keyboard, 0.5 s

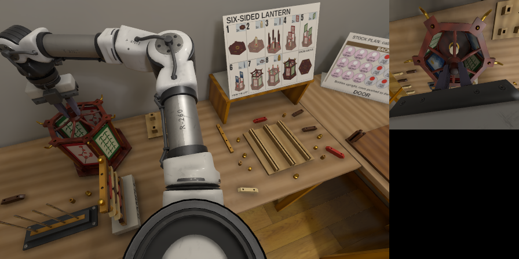R -399 431 407, 0 100 0, 93 0 37, 21. Base. Head 0 52. Camera 680, 0 79 62, 100 0 0

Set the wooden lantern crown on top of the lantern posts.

> f6 z16
